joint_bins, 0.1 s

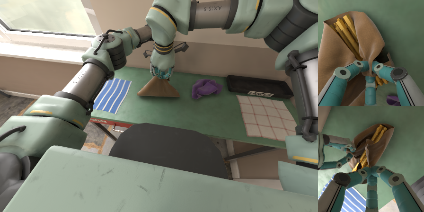R joints 110 5 -96 97 -116 98 54, 484 62 920, 25 3 -97, -96 -11 -26, 0, tips 0 -7 147, 7 3 149, -2 4 148. L joints 91 7 -94 40 -121 133 -8, 572 100 822, -38 -4 -92, 92 11 -38, 0, tips 0 6 147, 7 -6 148, -7 -5 147. Torso joints 225. Base. Head 10 56. Camera 97 13 1248, 55 10 -83, 17 -99 0

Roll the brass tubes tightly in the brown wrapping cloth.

128 128 128 128 128 128 128 94 128 128 128 128 128 128 128 128 128 128 128 128 128 128 129 128 80 128 128 128 128 128 128 128 128 128 128 128 128 128 128 128
